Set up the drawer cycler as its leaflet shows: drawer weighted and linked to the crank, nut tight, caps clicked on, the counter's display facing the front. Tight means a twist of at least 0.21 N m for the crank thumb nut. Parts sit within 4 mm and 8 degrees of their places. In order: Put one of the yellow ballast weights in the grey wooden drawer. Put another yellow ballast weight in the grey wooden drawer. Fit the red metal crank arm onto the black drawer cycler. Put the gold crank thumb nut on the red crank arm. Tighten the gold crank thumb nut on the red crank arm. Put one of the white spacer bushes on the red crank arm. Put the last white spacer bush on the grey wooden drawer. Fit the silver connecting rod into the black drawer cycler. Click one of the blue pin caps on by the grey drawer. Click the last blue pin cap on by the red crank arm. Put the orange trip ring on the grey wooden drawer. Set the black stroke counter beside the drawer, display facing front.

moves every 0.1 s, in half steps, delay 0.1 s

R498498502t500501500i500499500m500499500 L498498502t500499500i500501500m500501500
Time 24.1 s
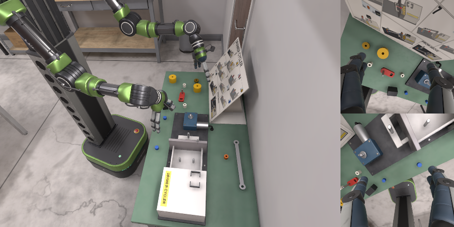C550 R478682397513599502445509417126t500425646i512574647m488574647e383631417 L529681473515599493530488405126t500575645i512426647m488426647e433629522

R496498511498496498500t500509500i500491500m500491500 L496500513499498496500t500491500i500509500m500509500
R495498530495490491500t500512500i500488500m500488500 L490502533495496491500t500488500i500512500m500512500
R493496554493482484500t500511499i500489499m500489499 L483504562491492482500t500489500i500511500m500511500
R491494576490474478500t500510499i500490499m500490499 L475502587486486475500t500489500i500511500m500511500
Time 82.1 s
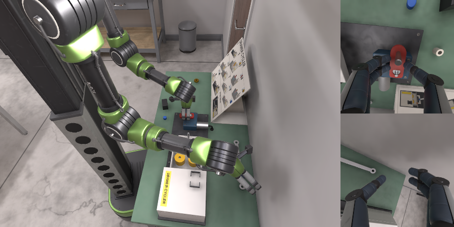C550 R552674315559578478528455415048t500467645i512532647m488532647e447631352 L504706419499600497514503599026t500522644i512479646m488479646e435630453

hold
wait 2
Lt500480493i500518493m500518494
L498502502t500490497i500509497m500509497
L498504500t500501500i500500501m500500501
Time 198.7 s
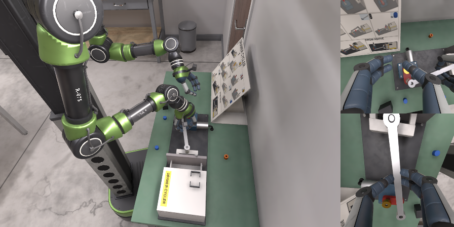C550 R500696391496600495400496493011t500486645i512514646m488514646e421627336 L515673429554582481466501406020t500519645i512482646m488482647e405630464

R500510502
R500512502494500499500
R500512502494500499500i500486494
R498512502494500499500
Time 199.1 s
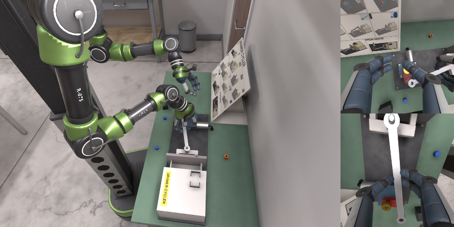C550 R500697391497600493400496493011t500486645i512514646m488514646e422627336 L515673429554582481466501406020t500519645i512482646m488482647e405630464

R498514502
hold
R500498500502500500500
hold
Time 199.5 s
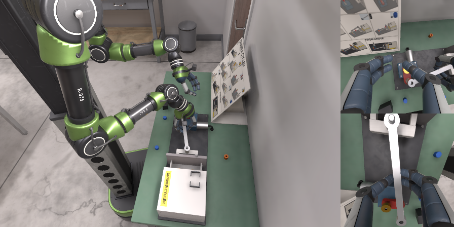C550 R500698391497599490400497493010t500486644i512513646m488513646e423628336 L515673429554582481466501406020t500519645i512482646m488482647e405630464

hold
R500498500500500500500
hold
hold
R498498502
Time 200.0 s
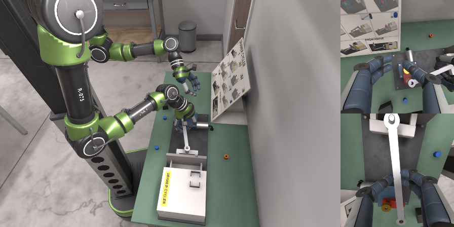C550 R500698391497600491400496493011t500486645i512513646m488513646e423628336 L515673429554582481466501406020t500519645i512482646m488482647e405630464

R498496502498500498500
R495496503
R495494503498498498500
hold
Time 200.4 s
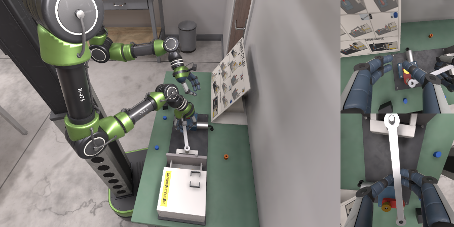C550 R500697391498600490400497493011t500486645i512513646m488513646e423627336 L515673429554582481466501406020t500519645i512482646m488482647e405630464

hold
hold
R499498504498500498500
R499498506497498495500
hold
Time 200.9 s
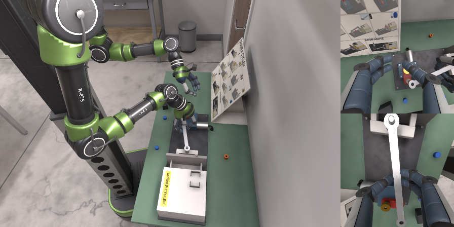C550 R500697391498599490400497492011t500486645i512513646m488513646e423627335 L515673429554582481466501406020t500519645i512482646m488482647e405630464

hold
hold
hold
hold
hold
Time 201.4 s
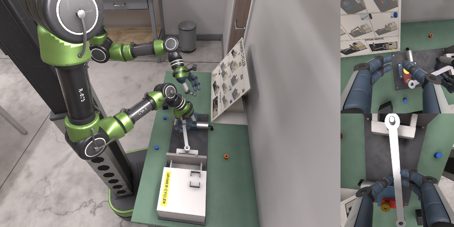C550 R500697391500599489400499491011t500486645i512513646m488513646e424627335 L515673429554582481466501406020t500519645i512482646m488482647e405630464

hold
R499498504498500500500
R499500504
R501502504496500499500
R500502502494500499500
R500502502494500499500
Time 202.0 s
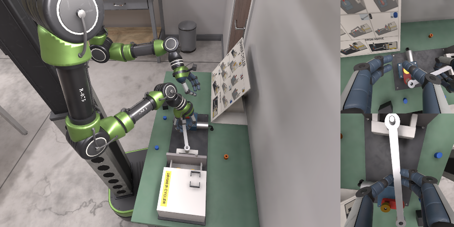C550 R500698391500599487400499492011t500486645i512513646m488513646e424628335 L515673429554582481466501406020t500519645i512482646m488482647e405630464

R500504502492500499500
R500506502492500499500
R500506502492500499500
R500508502492500501500
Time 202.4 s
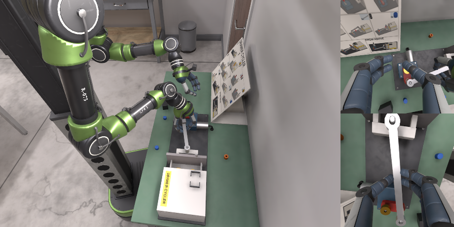C550 R500699391501599483400499492011t500486645i512513646m488513646e426628336 L515673429554582481466501406020t500519645i512482646m488482647e405630464

R500506502492500501500
R498506502
R498506502494500499500
hold
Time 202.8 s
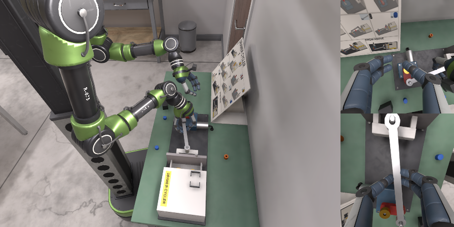C550 R500700392500598479400499492011t500486645i512513646m488513646e428629337 L515673429554582481466501406020t500519645i512482646m488482647e405630464

hold
hold
hold
Rt500507497i500493497m500495498 L482510501502504500500t500509500i500491500m500491500
R498498500t500501500i500499500m500499500 L465522502504508503500t500516500i500484500m500484500
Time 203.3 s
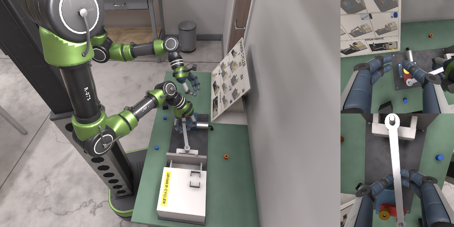C550 R500700392501598478400499492011t500486645i512513646m488513646e428629337 L515673429554582481466501406021t500519645i512482646m488482647e405630464

R498488500t500499500i500501500m500501500 L441538502506514503500
R494476499502498500500t500497500i500503500m500503500 L424550503506518503500
R479464494506492499500t500497500i500504500m500504500 L406564504507524505500
R456456484511482496500t500492500i500508500m500508500 L392572503509526506500
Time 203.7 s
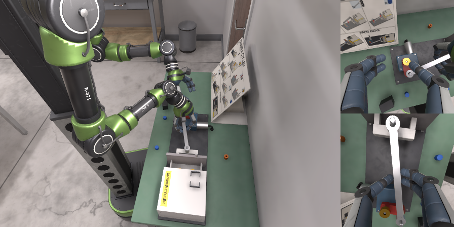C550 R500698392501598479400499491016t500483645i512516646m488516646e428629337 L506680430551583480459503409051t500535646i512467646m488467647e400629465

R426462473517470493500t500486500i500514500m500514500 L384578502511528506500
R399474464524458490500m500512501 L380580501511530506500
R378486456530450489500 L382578502509530506500
R372494455534446490500t500497500 L390574503509528506500
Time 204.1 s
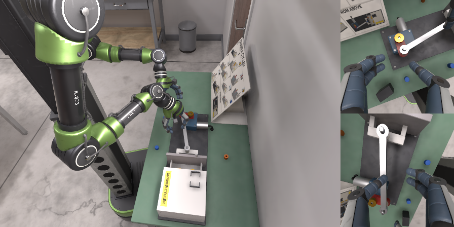C550 R489693388508599489403505475042t500470645i512529647m488528646e420623324 L488692430545586477445506417052t500535645i512466646m488466647e390626466

R389506460530452491500 L412560503507522505500
R412516468523460494500 L437544503505516505500
R431524478519470497500 L457532503505512505500
R440530481515474496500 L465528504504508503500
